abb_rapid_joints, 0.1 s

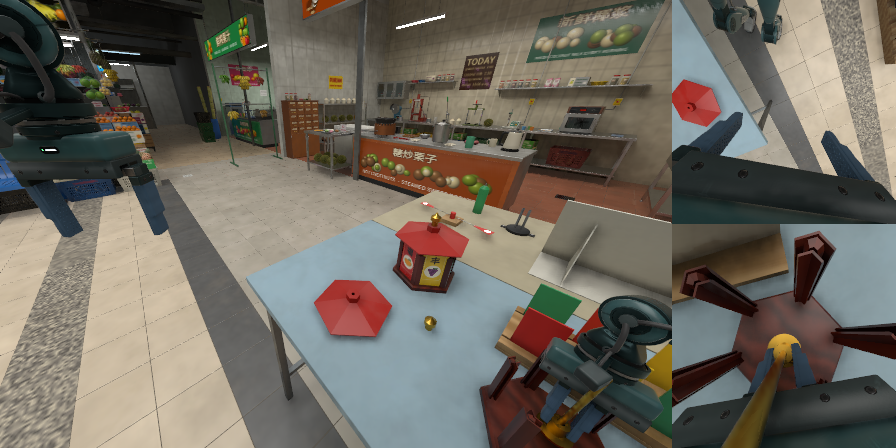R joints 26 97 -48 119 -75 73 -108, 267 -382 63, -20 26 -94, 79 61 0, 22. L joints 134 55 -105 97 -62 109 -137, 409 292 374, -1 0 -100, 0 100 0, 110. Torso joints 373. Base. Camera 120 -5 528, 87 -4 -48, -5 -100 0
T_ROB_R: MoveAbsJ [25.9,97.3,-48.1,119.1,-75.3,72.9,-108.5], vmax, fine, tool0;
T_ROB_R: g_MoveTo 21.8;
T_ROB_L: MoveAbsJ [134.1,55.0,-105.0,96.9,-62.1,108.6,-136.7], vmax, fine, tool0;
T_ROB_L: g_MoveTo 110.0;
Set_torso [372.9];
Set_base [0.0,0.0,0.0];

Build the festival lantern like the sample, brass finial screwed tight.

T_ROB_R: MoveAbsJ [24.1,95.0,-49.7,117.8,-78.3,70.4,-108.5], vmax, fine, tool0;
T_ROB_R: g_MoveTo 0.0;
